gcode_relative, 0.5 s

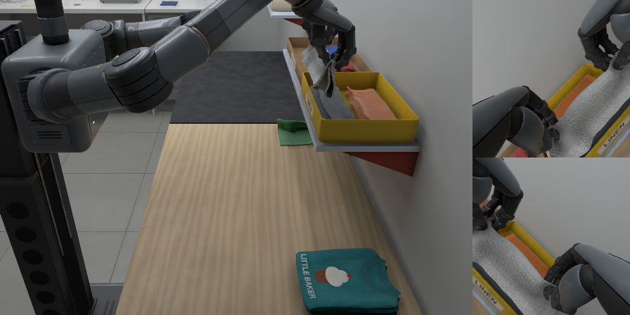R 698 -141 478, 7 1 -100, 99 16 7, 2, tips 17 42 121, 25 60 124, 6 61 125, -13 55 121. L 702 21 475, 5 -1 -100, -98 21 -6, 2, tips 17 -41 122, 25 -59 125, 6 -59 125, -13 -51 121. Base. Camera 477 -1061 782, 1 86 -51, 100 -1 0

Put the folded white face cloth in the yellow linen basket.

T1 G91 G1 X33.5 Y0.1 Z-31.4 A-0.2 B1.1 C0.1 S0.0
T2 G91 G1 X33.5 Y-1.2 Z-31.0 A0.4 B1.1 C0.0 S0.4
